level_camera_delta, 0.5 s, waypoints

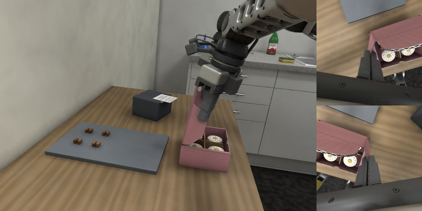R 154 219 715, -22 97 -2, -37 -7 93, 1. L 125 219 551, -20 97 9, 65 7 75, 1. Base. Camera 374, 3 35 94, 100 -7 0

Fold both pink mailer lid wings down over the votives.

R512507486495540513501 L516507509509460510499
